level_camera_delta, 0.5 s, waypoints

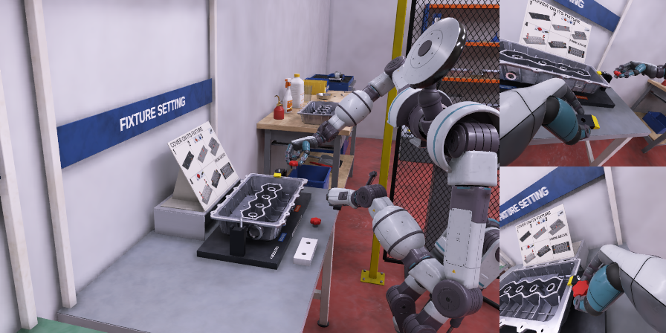R 221 652 2119, -28 61 -74, -93 0 36, 20, tips 22 30 153, 23 84 155, 9 56 79. L 384 728 1798, 17 61 78, 97 3 -24, 11, tips 22 -39 153, 23 -86 154, 9 -56 79. Base. Camera 832, 0 30 95, 100 -1 0

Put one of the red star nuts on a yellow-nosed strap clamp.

R431485483500501500485t501514497i502487496m500500500 L451469393499499500489t502487497i502512497m500501501 B500500500
